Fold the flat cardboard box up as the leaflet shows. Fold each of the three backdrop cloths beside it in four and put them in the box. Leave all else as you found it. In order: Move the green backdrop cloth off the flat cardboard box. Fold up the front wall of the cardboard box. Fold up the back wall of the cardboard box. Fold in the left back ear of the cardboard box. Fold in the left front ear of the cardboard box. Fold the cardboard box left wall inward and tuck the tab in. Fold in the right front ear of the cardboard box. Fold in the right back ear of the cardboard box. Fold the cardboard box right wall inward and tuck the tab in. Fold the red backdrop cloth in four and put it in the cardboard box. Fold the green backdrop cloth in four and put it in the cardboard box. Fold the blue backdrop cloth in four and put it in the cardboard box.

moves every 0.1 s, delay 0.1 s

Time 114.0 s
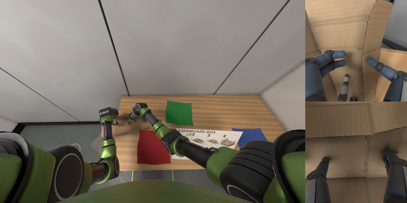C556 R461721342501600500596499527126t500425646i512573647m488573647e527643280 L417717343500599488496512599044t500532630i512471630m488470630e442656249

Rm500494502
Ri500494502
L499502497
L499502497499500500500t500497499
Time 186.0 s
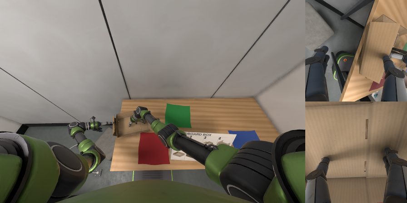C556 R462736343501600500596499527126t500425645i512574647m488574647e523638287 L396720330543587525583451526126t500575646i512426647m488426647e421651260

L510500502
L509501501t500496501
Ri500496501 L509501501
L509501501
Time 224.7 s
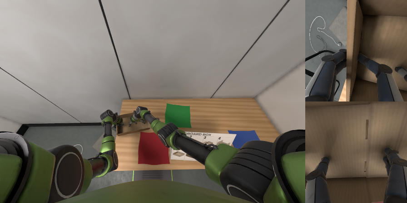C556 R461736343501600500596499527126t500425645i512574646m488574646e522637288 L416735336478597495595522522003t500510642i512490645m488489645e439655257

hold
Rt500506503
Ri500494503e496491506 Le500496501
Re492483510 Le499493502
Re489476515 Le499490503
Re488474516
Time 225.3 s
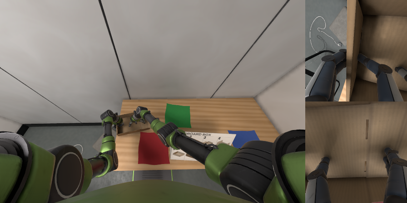C556 R461738343500600500596500528126t500425646i512574647m488574646e520635290 L416736337478597495595522522003t500510642i512490645m488489645e439654258

Re490479513
Rt500505502m500493503 Lt500492498i500519490m500518491
R505512495
R505510495i500493502
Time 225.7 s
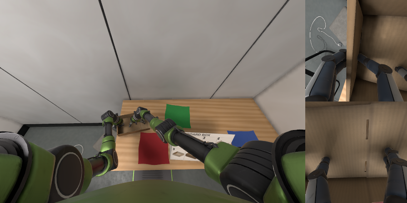C556 R461740344500600500596500527126t500426646i512575647m488575646e518633293 L416738337478597495595522522003t500510642i512490645m488490645e439654259

hold
R505509495i500492503
L501505499
R504507495t500505502
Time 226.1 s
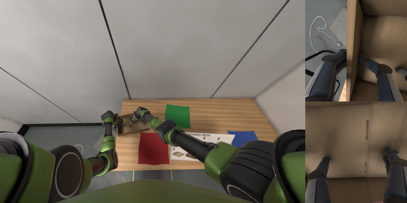C556 R461739343500600500596500527126t500425646i512574647m488574647e520634291 L416738336478597495595522522004t500510643i512490645m488490645e439654258

R504501495500501498500i500493502 L501504499
R504491495500502497500t500505502
R503477495501503495500 L501503499
R502464497502504493500i500499500m500498500 L501502499500500500500
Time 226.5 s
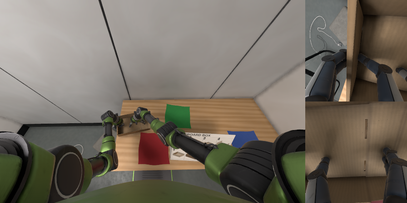C556 R462738341502600500596498527125t500427646i512569648m488570649e523639285 L417738335478597494595522522004t500511643i512490645m488490645e439654257

R504456498502505492500t500499499i500504498m500504498 L501501499
R509455498502505491500t500496498i500506498m500505498
R516457498502505490500m500505498 L502501501500501500500
R524462497502505490500t500497499 L504501503500502500500
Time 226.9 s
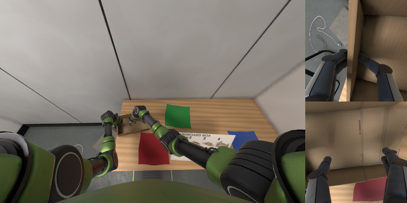C556 R464725341511599502597489522126t500427646i512572647m488572647e527644278 L417738335479598495595522522004t500511643i512490645m488490645e440654257

R532469496502506489500 L507501505500503500500
R538478495502505490500 L508501507500503500500
R542486493501505491500 L509502508500503500500
R545491492501504492500 L509502509500504500500
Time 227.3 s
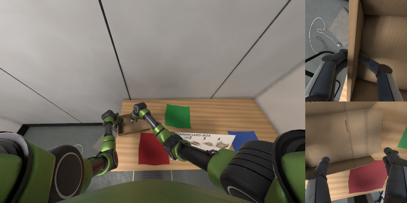C556 R474715340522598503596478516126t500425645i512573647m488574647e532648272 L418738337479598495596521519004t500511643i512491645m488491645e439654258

R546494491501503493500 L510502509500504501500
R546495489501503494500 L510501509500504501500
R545497488500503494500 L510501509500504501500
R546498486500503495500 L509502509500504500500
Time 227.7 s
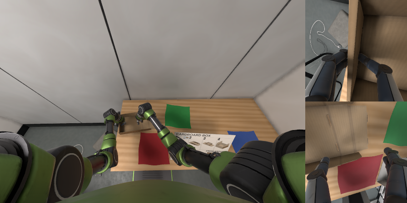C556 R489713337529596503595471512126t500425645i512573647m488574647e539651265 L421738341479598496596522515004t500511643i512491645m488491645e439653261

R545499484500502495500 L509502509500504500500
R544499481501502495500 L509502509500504500500
R541501477501502495500 L509502509500504500500
R537503475500502495500 L509502509500504500500
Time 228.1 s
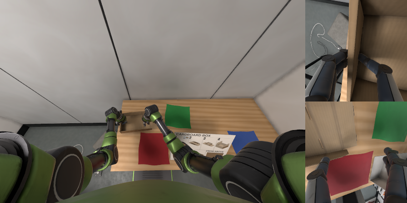C556 R503713332534594503594466509126t500425645i512573647m488574647e546654257 L424738344479598497597521511004t500511643i512491645m488491645e439653264

R529504476 L507502507
R521503481500501497500 L506502505500502501500
R513502488
L502502501
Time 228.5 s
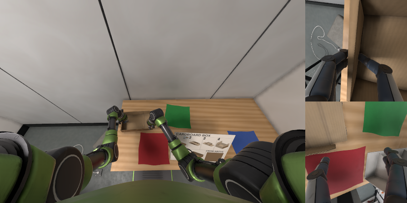C556 R512714325537593503592463508126t500425645i512573647m488574647e551655250 L426738347479598498597521508004t500511643i512491645m488490645e439652267

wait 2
R500500499
hold
R500503499
R499508499 L500503499
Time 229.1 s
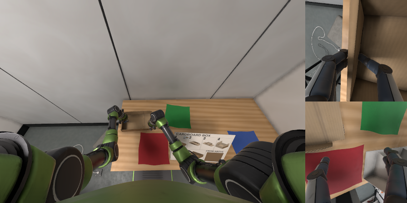C556 R513714324538593503592462508126t500425645i512573647m488574647e551655249 L426738347478598498597522507004t500511643i512491645m488490645e439652267

R499515501 L500504499
R498522502 L501505499
R498525506
R499525510501500501500
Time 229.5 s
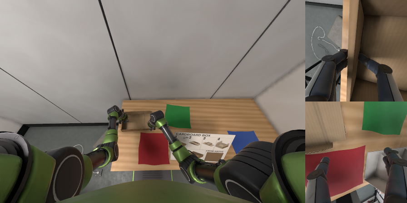C556 R513719325538592503592462508126t500425645i512573647m488574647e550655251 L426738347478598498597522507004t500511643i512491645m488490645e439652268

R499520517
R499512523
R497505527
R494502528500500500500
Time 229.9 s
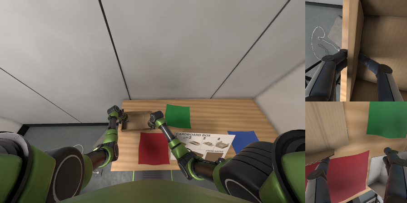C556 R512725330537593503592462507126t500425645i512573647m488574647e548655254 L426738347478598498597522507004t500511643i512491645m488490645e439652268

R490500527
R486499526
R481499523
R478499519
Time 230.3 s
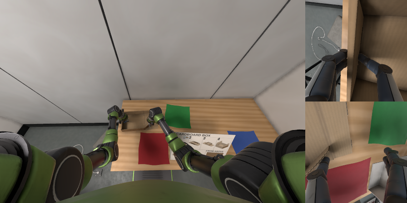C556 R509725339538593503592462508126t500425646i512573647m488574647e543652265 L426738347478598498597522508004t500511643i512491645m488490645e439652267

R475499515
R473500511
R471500506
R471500502
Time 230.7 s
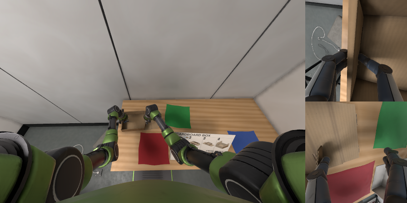C556 R501725344538593503592462508126t500425646i512573647m488574647e538650271 L426738347478598498597522508004t500511643i512491645m488490645e439652267

R471499497
R471499493
R472499489
R475500485
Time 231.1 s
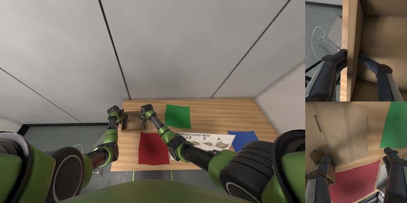C556 R491725343538593503592462507126t500425646i512573647m488574647e533648273 L426738347478598498597522508004t500511643i512491645m488490645e439652267

R480500483
R485500484
R491500489t500499499
R496500493
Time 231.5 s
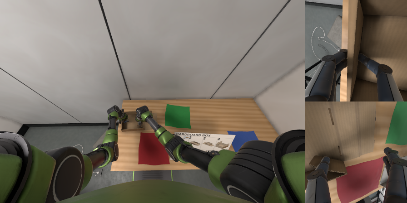C556 R485725339538593503592462507126t500425646i512573647m488574647e532648271 L426738347478598498597522508004t500511643i512491645m488491645e439652267

hold
hold
Rt500499500
hold
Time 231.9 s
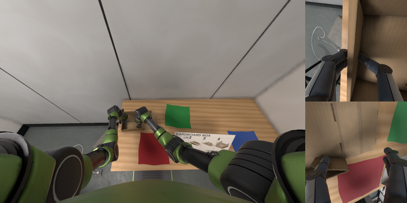C556 R484725337538593503592462507126t500424645i512573647m488574647e532648271 L426738347478598498597522508004t500511643i512491645m488491645e439652267

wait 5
Rt500500501
hold
Rt500501501
hold
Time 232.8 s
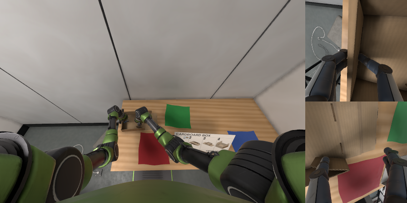C556 R484725337537593503592462507126t500424646i512573647m488574647e532648271 L426738347478598498597522508004t500511643i512491645m488491645e439652267

Rt500501500
hold
Rt500500499
Rt500500499
hold
Lt500490497i500519490m500518491
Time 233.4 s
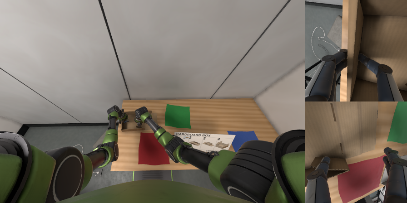C556 R484725337538593503592462507126t500426645i512573647m488574647e532648271 L426738347478598498597522508004t500511643i512491645m488491645e439652267

hold
hold
Rt500499499
hold
hold
Rt500499500
Rt500499500
hold
hold
Rt500499501
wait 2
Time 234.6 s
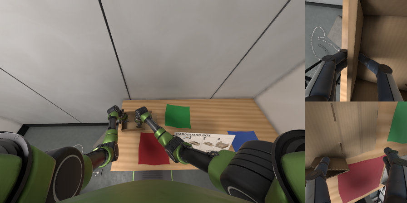C556 R484725337537593503592462507126t500424645i512573647m488574647e532648271 L426738347478598498597522508004t500511643i512491645m488491645e439652267

Rt500501500
hold
Rt500501500
R501500501
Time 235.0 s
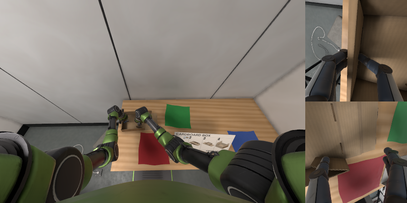C556 R484725337537593503592462507126t500425646i512573647m488574647e532648271 L426738347478598498597522508004t500511643i512491645m488491645e439652267

hold
hold
hold
R503497504
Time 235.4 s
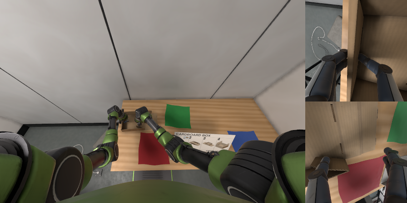C556 R484725338537593503592462507126t500425646i512573647m488574647e532648271 L426738347478598498597522508004t500511643i512491645m488491645e439652267

R507493510t500500499
R512488518
R517484524501500500500
R521480526504500500500
